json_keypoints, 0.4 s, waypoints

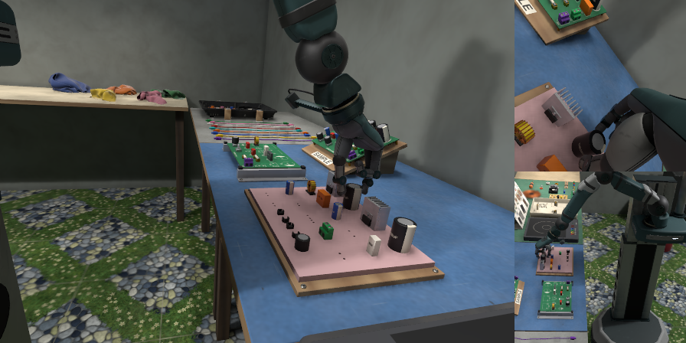R 60 -616 855, -11 3 -99, 13 -99 -5, 22, tips 15 21 124, 15 72 126, 6 43 74. Base. Camera -373 -308 1044, 91 -26 -33, -25 -97 8
{"arm": {"points": [73.3, -619.7, 974.6, 57.1, -595.0, 856.4, 62.7, -636.1, 854.4], "thumb": [15.0, 21.3, 124.1], "index": [15.4, 72.4, 125.5], "middle": [6.2, 43.2, 74.0]}, "base": [0.0, 0.0, 0.000]}

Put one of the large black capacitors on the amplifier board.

{"arm": {"points": [73.4, -619.8, 974.6, 57.7, -599.8, 856.2, 62.0, -631.4, 854.6], "thumb": [15.1, 27.2, 124.1], "index": [15.4, 64.6, 125.6], "middle": [6.2, 43.2, 74.1]}, "base": [-0.1, 0.0, 0.000]}
